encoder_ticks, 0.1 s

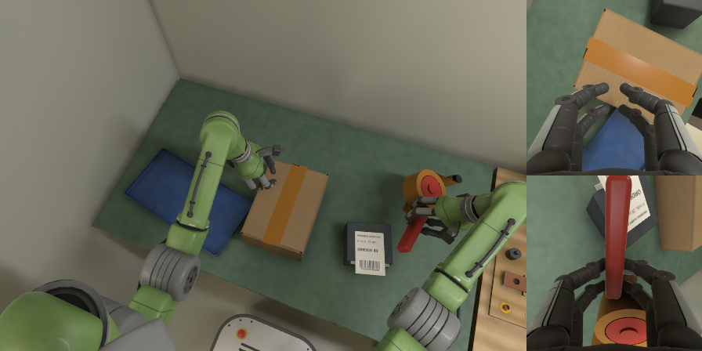R joints 22 24 47 32 89 -149 -29, 582 -286 985, -3 47 -88, 24 86 45, 15, tips 20 -14 146, 18 17 146, -18 14 145, -18 -17 146. L joints 1 -12 85 42 68 -133 79, 546 124 1024, 14 -31 -94, -91 -40 0, 15, tips 19 15 146, 18 -15 147, -18 -15 147, -18 15 147. Torso joints 762. Base. Camera 183 -72 1901, 38 21 -90, 37 -93 -6
2299,2324,2586,2408,3056,348,1722,15,20,-14,146,18,17,146,-18,14,145,-18,-17,146,2057,1907,3017,2522,2827,530,2946,15,19,15,146,18,-15,147,-18,-15,147,-18,15,147,762,0,0,2048

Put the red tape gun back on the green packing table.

2294,2292,2504,2571,2865,380,1577,1,19,13,131,16,-21,124,-20,-21,124,-20,20,125,2057,1906,3017,2523,2825,530,2945,15,19,15,146,18,-16,147,-18,-15,147,-18,15,147,762,0,0,2048
